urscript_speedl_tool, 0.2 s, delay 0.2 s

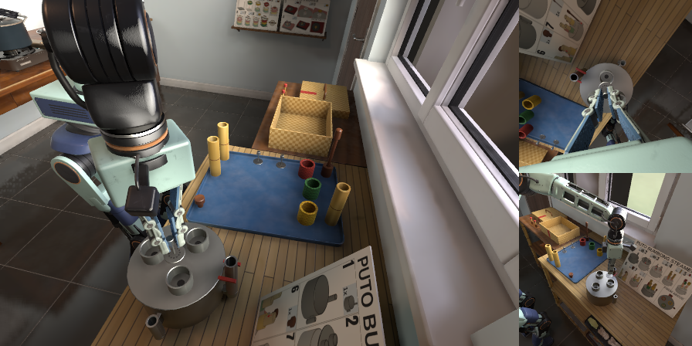R -122 343 233, 1 100 0, -83 0 -56, 12. Base. Camera 586, 4 66 75, 100 -6 0

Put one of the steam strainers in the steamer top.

speedl(in_tool([-0.002, 0.004, 0.067, 0.00, 0.00, 0.00]), a=5)
rq_move(255)
set_base([0.000, 0.000, 0.00])
